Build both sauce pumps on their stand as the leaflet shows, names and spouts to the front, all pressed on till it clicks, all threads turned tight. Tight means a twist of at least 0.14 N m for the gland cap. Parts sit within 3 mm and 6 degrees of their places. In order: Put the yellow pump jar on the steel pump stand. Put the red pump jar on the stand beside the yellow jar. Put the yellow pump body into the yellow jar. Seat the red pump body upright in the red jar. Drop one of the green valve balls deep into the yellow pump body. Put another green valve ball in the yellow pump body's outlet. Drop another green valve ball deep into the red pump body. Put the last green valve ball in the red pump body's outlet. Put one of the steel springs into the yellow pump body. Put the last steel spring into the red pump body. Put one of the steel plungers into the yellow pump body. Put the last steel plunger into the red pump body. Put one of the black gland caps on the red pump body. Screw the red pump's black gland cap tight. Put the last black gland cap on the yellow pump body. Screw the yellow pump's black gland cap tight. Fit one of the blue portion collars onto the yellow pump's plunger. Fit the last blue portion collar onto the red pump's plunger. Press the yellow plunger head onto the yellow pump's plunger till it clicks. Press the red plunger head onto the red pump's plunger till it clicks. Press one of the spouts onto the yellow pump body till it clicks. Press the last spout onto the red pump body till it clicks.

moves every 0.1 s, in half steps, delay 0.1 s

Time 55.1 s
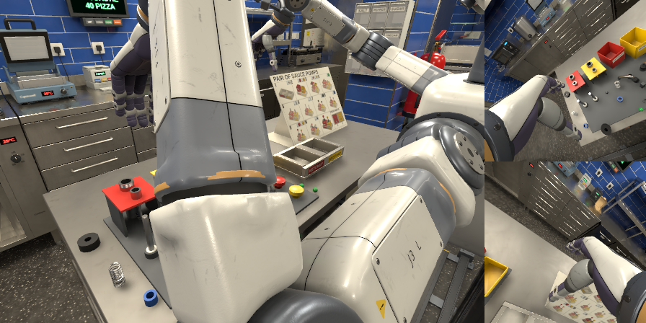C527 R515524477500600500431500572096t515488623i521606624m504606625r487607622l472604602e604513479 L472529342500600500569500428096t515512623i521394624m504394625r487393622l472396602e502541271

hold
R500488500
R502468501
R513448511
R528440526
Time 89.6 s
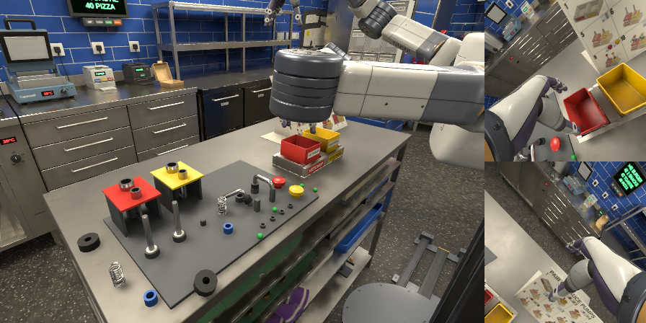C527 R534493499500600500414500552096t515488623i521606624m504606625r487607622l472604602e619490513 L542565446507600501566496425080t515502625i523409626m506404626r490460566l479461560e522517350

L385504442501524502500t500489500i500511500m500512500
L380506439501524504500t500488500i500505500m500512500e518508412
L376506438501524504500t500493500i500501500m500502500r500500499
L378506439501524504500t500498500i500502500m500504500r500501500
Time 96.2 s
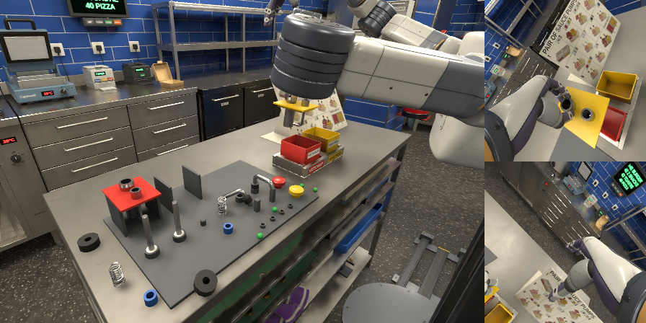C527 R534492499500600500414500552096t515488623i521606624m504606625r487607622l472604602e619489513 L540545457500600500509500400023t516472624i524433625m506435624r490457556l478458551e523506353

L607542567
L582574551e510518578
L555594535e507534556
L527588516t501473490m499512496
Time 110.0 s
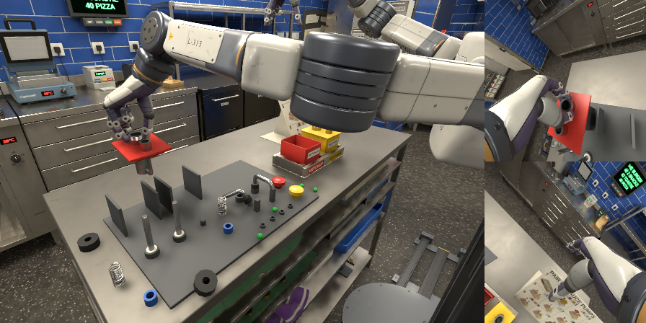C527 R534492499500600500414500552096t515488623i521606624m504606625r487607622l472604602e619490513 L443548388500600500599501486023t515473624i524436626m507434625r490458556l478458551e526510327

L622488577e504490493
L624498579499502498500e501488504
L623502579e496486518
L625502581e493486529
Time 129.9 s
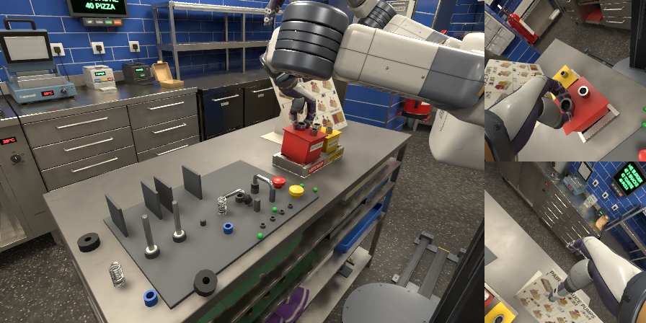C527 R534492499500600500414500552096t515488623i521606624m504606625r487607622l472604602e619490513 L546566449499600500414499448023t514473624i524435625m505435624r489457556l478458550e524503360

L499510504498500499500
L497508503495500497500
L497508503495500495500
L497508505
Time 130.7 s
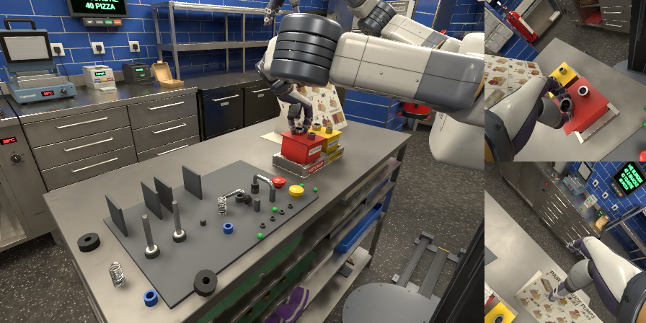C527 R534492499500600500414500552096t515488623i521606624m504606625r487607622l472604602e619490513 L545570451503600496415500448023t514473624i524435625m505435624r489457556l478458550e524506364

L497508505497500497500
L497508505497500497500
L497506503497500497500
L497506503
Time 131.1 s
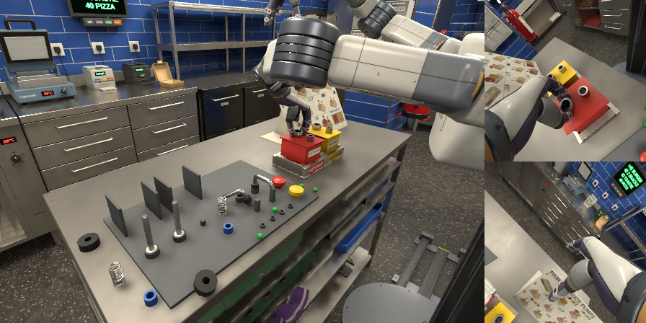C527 R534492499500600500414500552096t515488623i521606624m504606625r487607622l472604602e619490513 L544573451505600493415501448023t514472624i524434625m505435624r489457556l478458550e524507366

L500504500
L500502500
hold
hold
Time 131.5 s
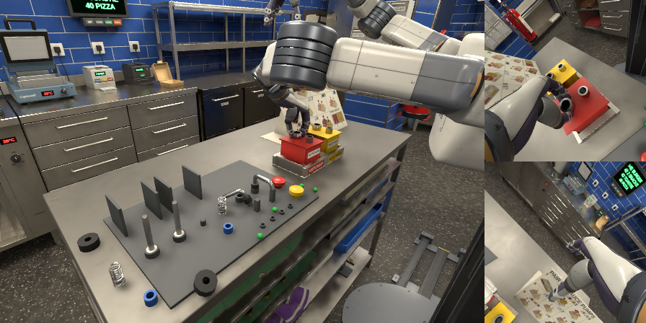C527 R534492499500600500414500552096t515488623i521606624m504606625r487607622l472604602e619490513 L544574452506600492415501448023t514473624i524434625m505435624r489457556l478458550e524509367

Lt502472490i498516494m501512495
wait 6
L499500498500498500500
hold
L499502498500498500500t501478493i498512496m500509496
Lt500493498i499504499m500503499
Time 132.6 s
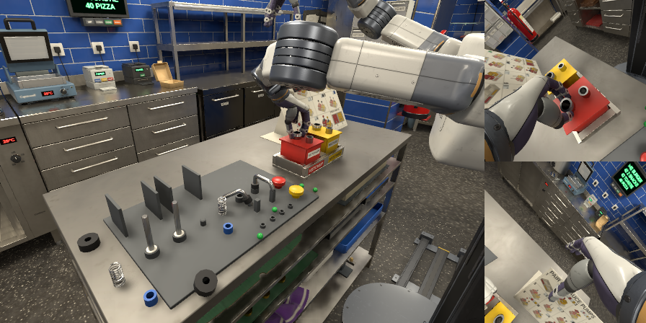C527 R534492499500600500414500552096t515488623i521606624m504606625r487607622l472604602e619490513 L544574452506600493415501447023t514473624i524435625m506434624r489457556l478458550e524509367

Lt500501500i500499500m500499500
Lt500503500i500497500m500497500
Lt500505500i500496500m500496500
Lt501513500i500487500m500487501r500502504l500502504
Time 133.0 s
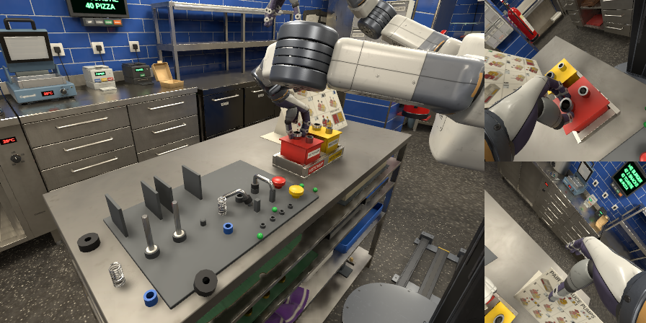C527 R534492499500600500414500552096t515488623i521606624m504606625r487607622l472604602e619490513 L544574452506600493415501447029t514475624i524431625m507431624r489457556l478458550e524509366

Lt501514500i499489500m500486501r500501504l500501503
Lt501513500i499493500m500488501r500502507l501502506
Lt500504500m500492501r500500504l501501502
Lt500498500m500494500r500500503l500500502
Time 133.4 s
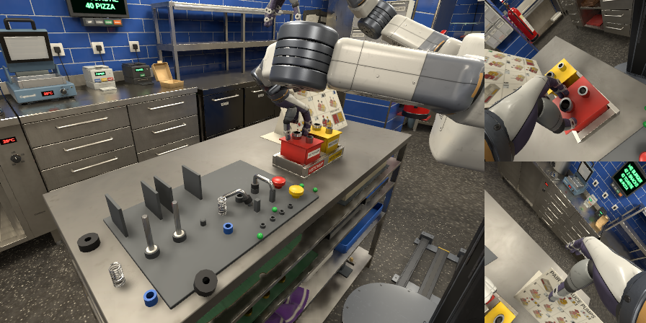C527 R534492499500600500414500552096t515488623i521606624m504606625r487607622l472604602e619490513 L544574451506600493415501447054t515489624i524421625m507420625r490459562l478460555e524509366

Lm499495501r500500502l500500502
Lt500497500
Lm500501501r500501503l501501503
Lt500491500i500505500m500503500r500501501l501500501
L501502502t501481498i499510499m500509499r500500498l501500498
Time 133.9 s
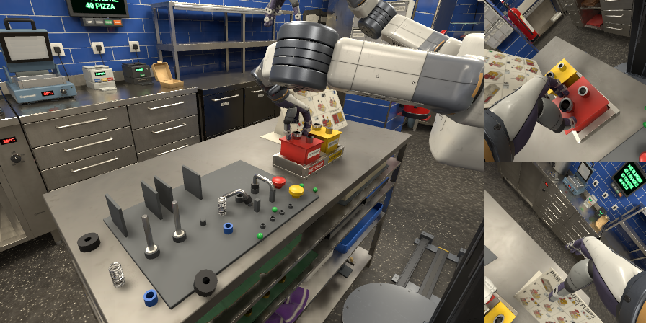C527 R534492499500600500414500552096t515488623i521606624m504606625r487607622l472604602e619490513 L544574451506600493415501447052t515486624i523421625m506417625r490459565l478461558e524509366

Lt502475495i499513498m500513498
L500490500501500502500t500507500i500496500m500502500r500500501l500500501
L502470499505500505500t499514501i501491501m500497501l500500502
L504452499510500508500t499517502i501491501
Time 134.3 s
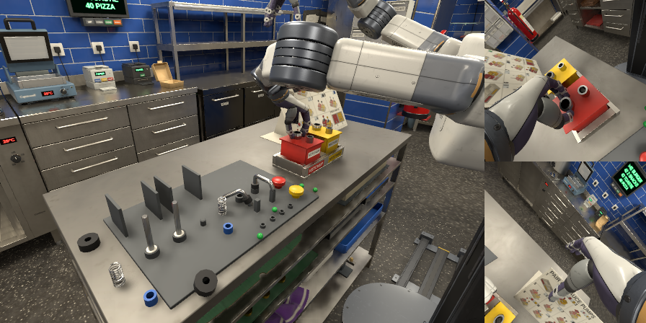C527 R534492499500600500414500552096t515488623i521606624m504606625r487607622l472604602e619490513 L543574451506600493415501447029t516473623i523429625m506427624r490460564l479461557e524508366

L501450498511500510500t500507501i501497500l500500501e503466474
L501462498508500506500t500501500m500499500e504470484
L500480500t500498500e502484493
Lt500498500
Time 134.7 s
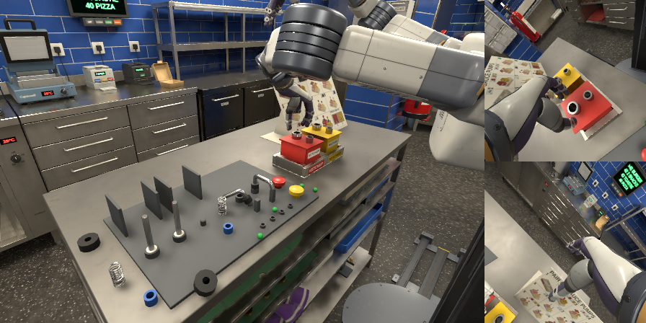C527 R534492499500600500414500552096t515488623i521606624m504606625r487607622l472604602e619490513 L544565451500600500415500447051t515487625i524421625m506422625r490460566l478461559e524503362

hold
hold
hold
Le495522497
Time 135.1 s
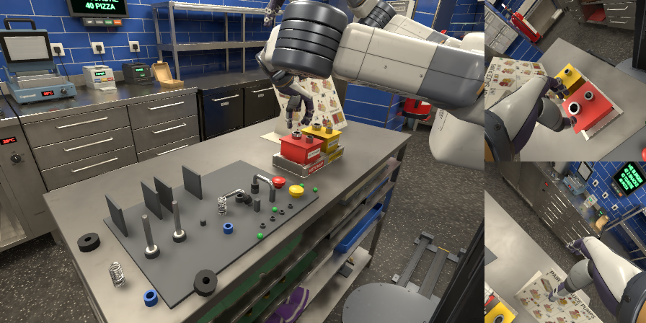C527 R534492499500600500414500552096t515488623i521606624m504606625r487607622l472604602e619490513 L544564452500600500415500447049t515485625i524421625m506421625r490460566l478461559e524502362

Le492540492
Le490554492
Le491558496
Le493558498
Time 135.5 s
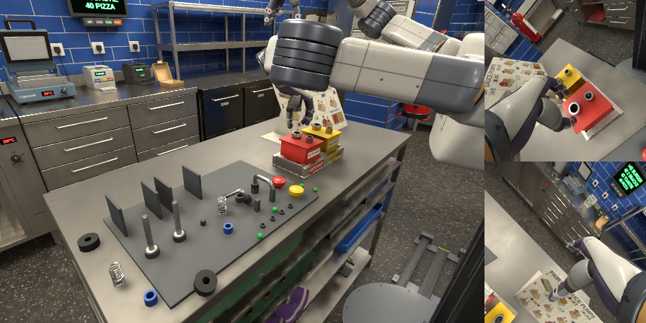C527 R534492499500600500414500552096t515488623i521606624m504606625r487607622l472604602e619490513 L544564452500600500415500447049t515485625i524421625m506421625r490460566l478461559e523509361

Le496552501
L500500500
hold
hold
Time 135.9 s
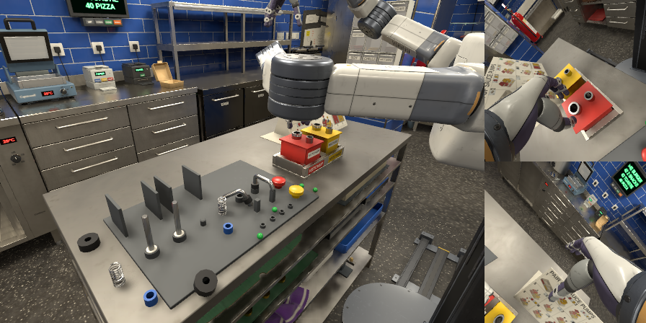C527 R534492499500600500414500552096t515488623i521606624m504606625r487607622l472604602e619490513 L544564452500600500415500447049t515485625i524421625m506421625r490460566l478461559e522519361

L502480499
L501462498500498500500
L499462490500490500500
L499480480500480500500t500494500i500506500m500505500
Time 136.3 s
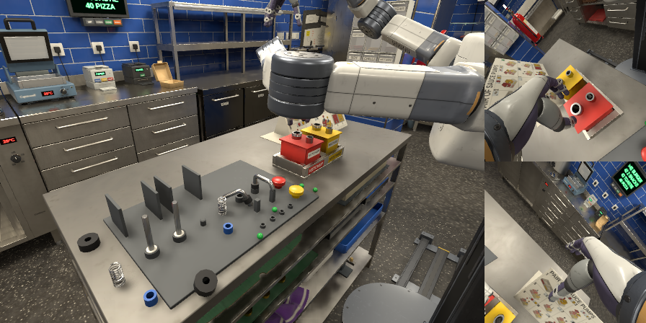C527 R534492499500600500414500552096t515488623i521606624m504606625r487607622l472604602e619490513 L544560451500600500416500446049t515485625i524421625m506421625r490460566l478461559e522517361

L498498463500466500500t500488500i500512500m500511500
L499512451500454500500t500495500i500505500m500505500
L498522436500444500500t501492498i499503499m500503499r500500499l501500499e507490395
L498526430500436500500t500496500i499503500m500504500r500500501l501500500e515484386
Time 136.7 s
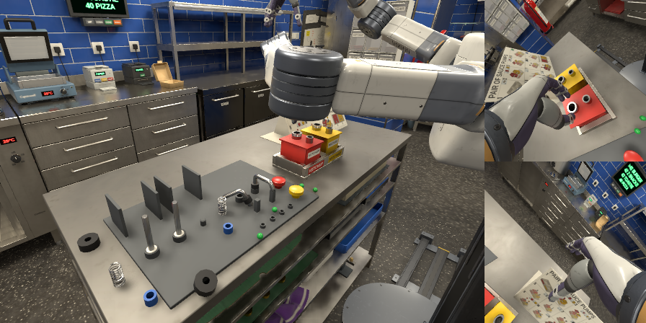C527 R534492499500600500414500552096t515488623i521606624m504606625r487607622l472604602e619490513 L543560444500600500433500426033t515477625i524429625m506429625r490460566l478461559e522515344

L497526428500432500500t500492498i499505499m500504499r500500499
L499526428500432500500t501484496i499509499m500508498r500500497l500500498
L497526428500432500500t500498500i500501500m500501500r501500500l500500501
L498528430500434500500t501491498i500504499m500505499r500500499l500500499
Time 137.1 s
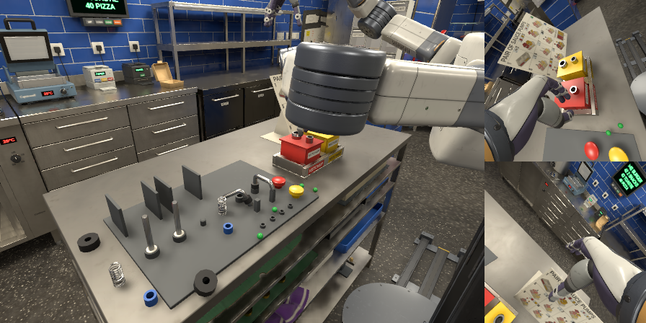C527 R534492499500600500414500552096t515488623i521606624m504606625r487607622l472604602e619490513 L543564431500600500468500405019t516468622i523435624m506434624r490460565l479461559e526513328

L499540434500438500500t499503502i501499501m500500501r500500502l500500501
L498554438500442500500t499508502i501498501m500498501l500500501
L498574455499456498500
L497584472500472500500m500498501e509530485
